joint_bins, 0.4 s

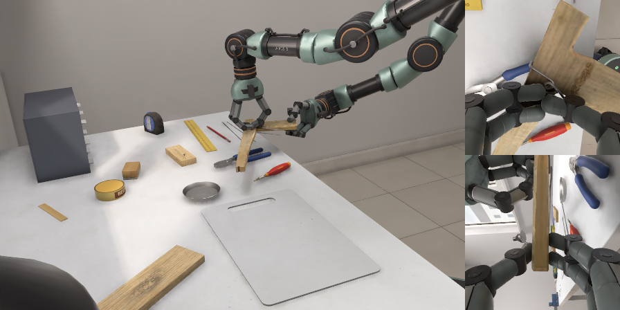R joints 22 -7 43 91 -74 65, 545 58 842, 21 98 1, -1 1 -100, 9, tips 0 -14 145, 12 12 146, -12 11 146. L joints 52 -10 38 -4 -93 48, 638 128 845, -6 -3 -100, -76 -65 6, 0, tips 0 8 129, 12 -6 131, -12 -4 130. Torso joints 733. Camera 149 1296 1302, 39 -83 -39, -91 -41 -6

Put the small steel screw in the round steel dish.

128 128 128 128 128 128 0 128 128 128 128 128 128 128 128 128 128 128 129 128 127 128 0 128 128 128 128 128 128 128 128 128 128
